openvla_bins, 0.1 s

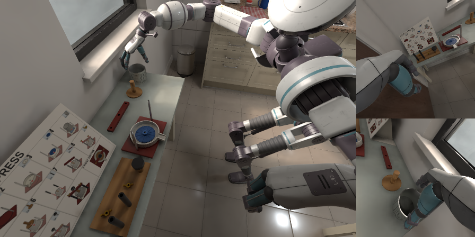R -265 -347 1047, -2 64 77, -85 40 -35, 119, tips 21 -14 152, 30 130 153, 6 130 154. L 195 175 359, -2 64 77, 100 3 0, 28, tips 21 -34 153, 30 -82 155, 6 -82 154. Base. Camera 715, 2 -64 -77

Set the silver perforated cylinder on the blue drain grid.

128 130 131 128 128 128 255 128 128 128 128 128 128 128 128 128 128 128 128 128 128 128 60 128 128 128 128 128 128 128 128 128 128 128 128
